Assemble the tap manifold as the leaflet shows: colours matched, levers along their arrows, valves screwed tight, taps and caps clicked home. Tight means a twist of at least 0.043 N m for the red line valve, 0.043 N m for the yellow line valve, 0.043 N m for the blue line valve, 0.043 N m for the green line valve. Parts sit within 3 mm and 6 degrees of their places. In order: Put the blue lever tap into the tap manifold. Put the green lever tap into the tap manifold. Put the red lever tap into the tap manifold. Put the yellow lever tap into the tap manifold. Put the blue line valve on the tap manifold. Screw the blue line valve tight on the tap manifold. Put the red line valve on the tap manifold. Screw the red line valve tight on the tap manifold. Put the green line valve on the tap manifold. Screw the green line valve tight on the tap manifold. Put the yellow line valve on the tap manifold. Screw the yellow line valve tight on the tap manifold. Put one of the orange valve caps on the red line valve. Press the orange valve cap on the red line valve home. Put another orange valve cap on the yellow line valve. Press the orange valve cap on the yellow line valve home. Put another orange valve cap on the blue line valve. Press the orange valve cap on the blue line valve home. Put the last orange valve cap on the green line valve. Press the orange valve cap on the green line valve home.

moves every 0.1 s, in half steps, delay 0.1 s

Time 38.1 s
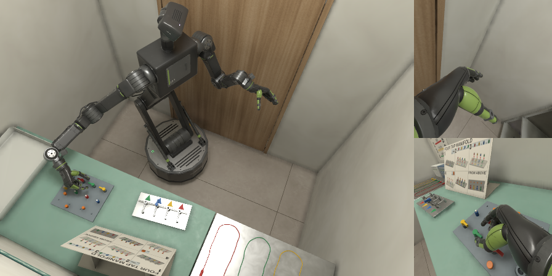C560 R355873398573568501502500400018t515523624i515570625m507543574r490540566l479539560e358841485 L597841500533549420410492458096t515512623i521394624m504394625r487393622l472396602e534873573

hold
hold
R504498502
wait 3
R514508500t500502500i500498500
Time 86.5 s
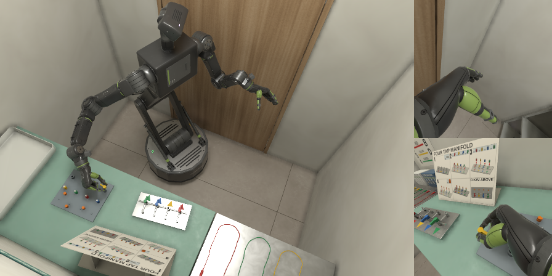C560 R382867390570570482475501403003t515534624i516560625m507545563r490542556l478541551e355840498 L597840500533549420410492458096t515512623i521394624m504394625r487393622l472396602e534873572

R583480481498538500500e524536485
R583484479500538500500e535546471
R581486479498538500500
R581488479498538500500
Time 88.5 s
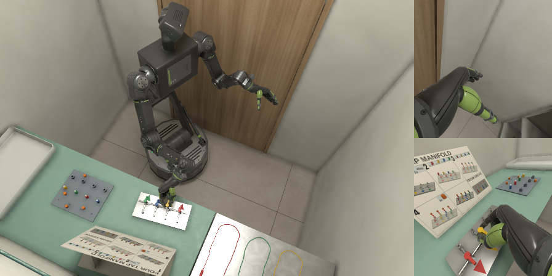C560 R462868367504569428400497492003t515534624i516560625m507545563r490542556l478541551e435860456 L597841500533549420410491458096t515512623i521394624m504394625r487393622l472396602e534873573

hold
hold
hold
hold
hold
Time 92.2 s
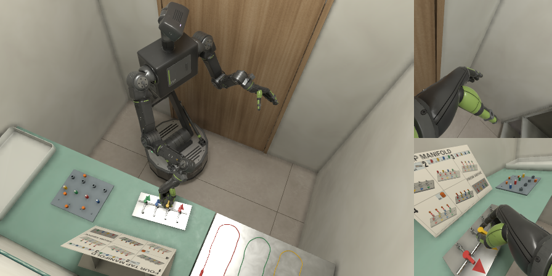C560 R462870367504569428400496492003t516534624i516560625m507545563r490542556l478541551e435860456 L597841500533549420410491458096t515512623i521394624m504394625r487393622l472396602e534873573

R500508502
hold
hold
hold
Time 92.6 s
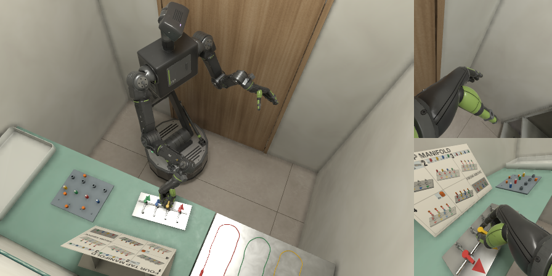C560 R462871367503569428400496492003t516534624i516560625m507545563r490542556l478541551e435860457 L597841500533549420410491458096t515512623i521394624m504394625r487393622l472396602e534873573

hold
R498496502
R498488502
R498486502
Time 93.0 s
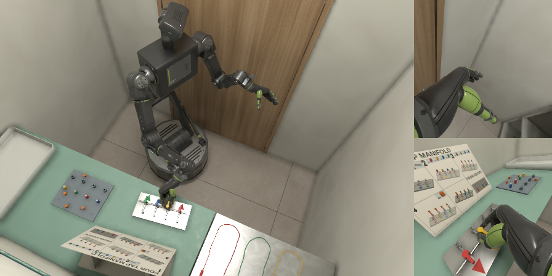C560 R462871367503569428400496492003t516534624i516560625m507545563r490542556l478541551e435860457 L597841500533549420410491458096t515512623i521394624m504394625r487393622l472396602e534873573

R500488502
hold
hold
hold
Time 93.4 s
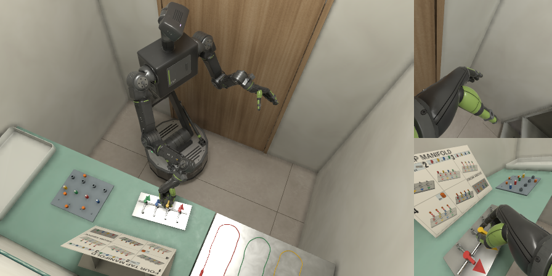C560 R462869367504569428400496492003t516534624i516560625m507545563r490542556l478541551e435860456 L597841500533549420410491458096t515512623i521394624m504394625r487393622l472396602e534873573

R500498504
R502498504
R502500504
R500502502
R500506502
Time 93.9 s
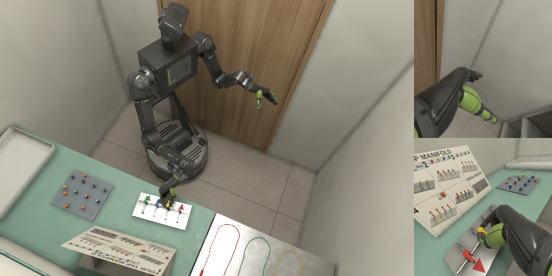C560 R462869367504569428400496492003t516534624i516560625m507545563r490542556l478541551e436860456 L597841500533549420410491458096t515512623i521394624m504394625r487393622l472396602e534873573

R500510502
hold
R498502502
hold
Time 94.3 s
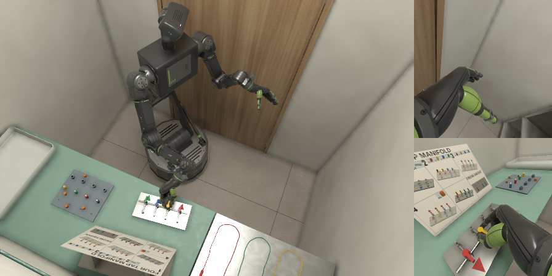C560 R462871367504569428400496492003t516534624i516560625m507545563r490542556l478541551e436860457 L597841500533549420410491458096t515512623i521394624m504394625r487393622l472396602e534873573

hold
hold
R498494502
R498486504
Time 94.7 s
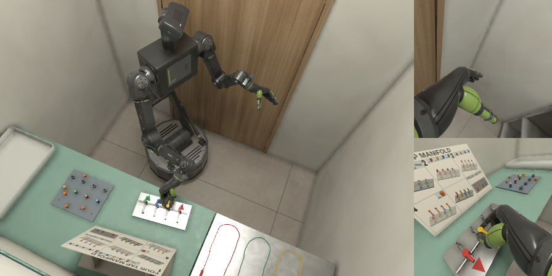C560 R462871367504569428400496492003t516534624i516560625m507545563r490542556l478541551e436860457 L597841500533549420410491458096t515512623i521394624m504394625r487393622l472396602e534873573

R498484502
hold
R500494502
hold
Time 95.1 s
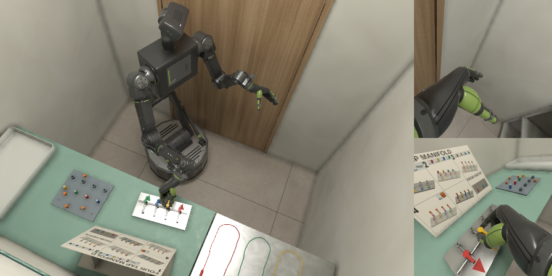C560 R462869367504569428400496492003t516534624i516560625m507545563r490542556l478541551e436860456 L597841500533549420410491458096t515512623i521394624m504394625r487393622l472396602e534873573

R500496502
Rt500514496i502486495r500501500
hold
hold
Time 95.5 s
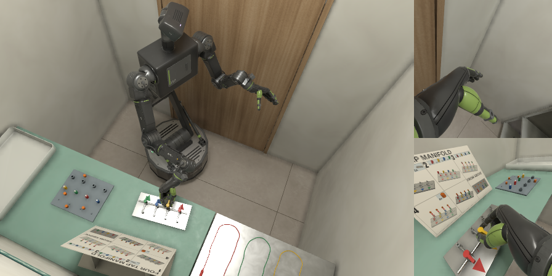C560 R462869367503569428400496492003t516534624i516560625m507545563r490542556l478541551e436860456 L597841500533549420410491458096t515512623i521394624m504394625r487393622l472396602e534873573

R496500500
R494504498
R494506498
R498504500t502515495
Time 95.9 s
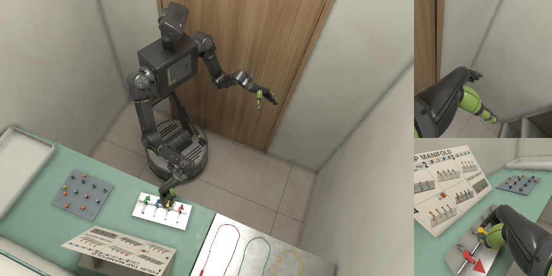C560 R462869367504569428400496492003t515534624i516560625m507545563r490543556l478541551e435860456 L597841500533549420410491458096t515512623i521394624m504394625r487393622l472396602e534873573

R500506502e494498498
R500508504
R498506502
R498506502
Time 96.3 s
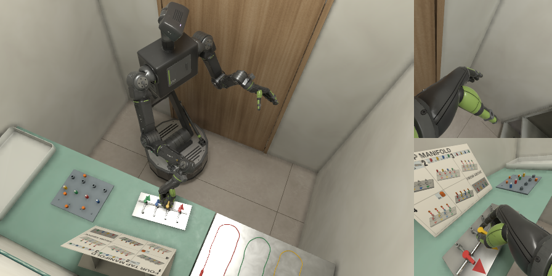C560 R462871367504569428400496492003t515534624i516560625m507545563r490543556l478541551e435860456 L597841500533549420410491458096t515512623i521394624m504394625r487393622l472396602e534873573

hold
hold
hold
R498496502
R498488502
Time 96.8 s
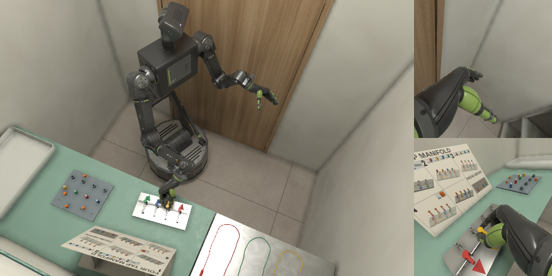C560 R462871367504569428400496492003t516534624i516560625m507545563r490543556l478541551e435860456 L597841500533549420410491458096t515512623i521394624m504394625r487393622l472396602e534873573

R498488500
R500490502
hold
hold
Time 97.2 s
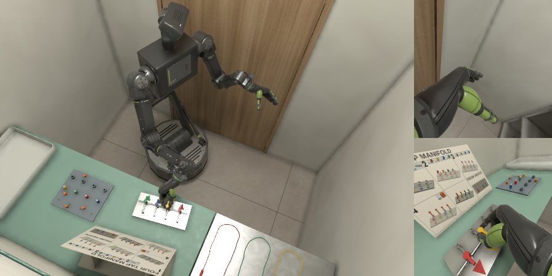C560 R461869367503569428400496492003t515534624i516560625m507545563r490543556l478541551e435860456 L597841500533549420410491458096t515512623i521394624m504394625r487393622l472396602e534873573

hold
hold
R498498504500500498500
R498498506498500494500
R500500506
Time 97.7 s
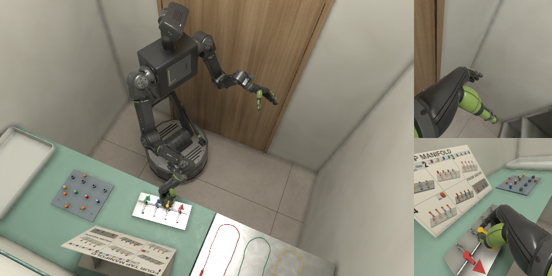C560 R462869367504569428400497492003t515534624i516560625m507545563r490543556l478541551e435860456 L597841500533549420410491458096t515512623i521394624m504394625r487393622l472396602e534873573

R500500504
R498506502
R498510502
R498508502
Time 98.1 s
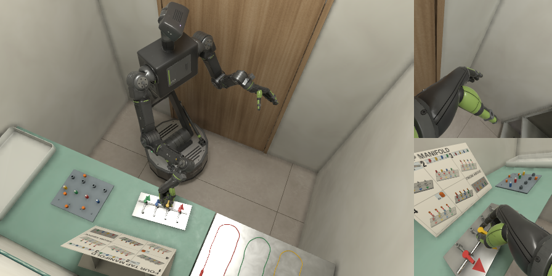C560 R462870368505569427400499492003t515534624i516560625m507545563r490543556l478541551e434861457 L597841500533549420410491458096t515512623i521394624m504394625r487393622l472396602e534873573

hold
R500504502502500500500
R500504502
hold
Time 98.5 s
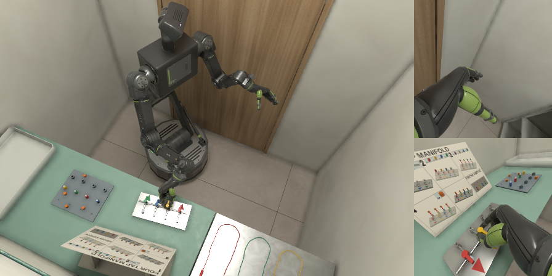C560 R462871368505568427400499492003t516534624i516560625m507545563r490543556l478541551e434861457 L597841500533549420410491458096t515512623i521394624m504394625r487393622l472396602e534873573

hold
R498494502
R498486502
R498486502
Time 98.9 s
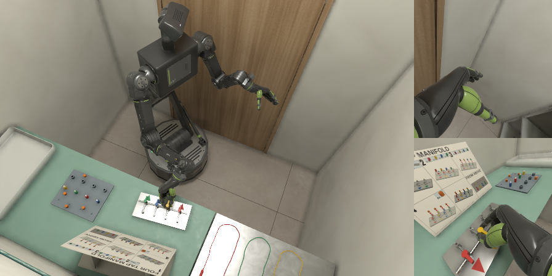C560 R462870368505569428400499492003t515534624i516560625m507545563r490543556l478541551e434861457 L597841500533549420410491458096t515512623i521394624m504394625r487393622l472396602e534873573

R500490502
hold
hold
hold
R500498498
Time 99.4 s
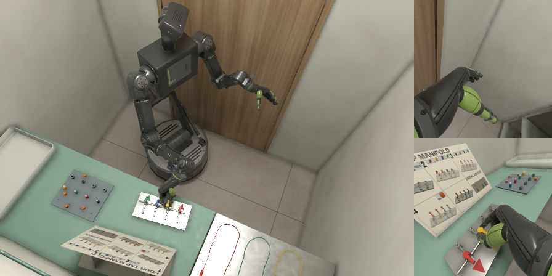C560 R462869368505569428400499492003t515534624i516560625m507545563r490543556l478541551e435860456 L597841500533549420410491458096t515512623i521394624m504394625r487393622l472396602e534873573

R502500496
R502500498
R500502500
R500506502
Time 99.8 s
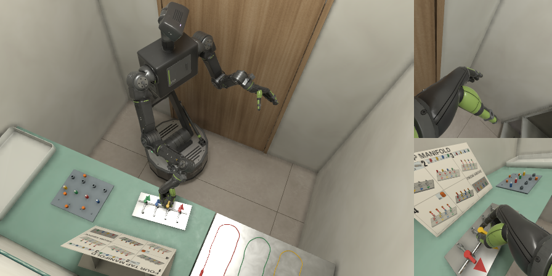C560 R462869367505569428400499492003t515534624i516560625m507545563r490543556l478541551e435860456 L597841500533549420410491458096t515512623i521394624m504394625r487393622l472396602e534873573

R500508502
R498506502
R498502502
hold
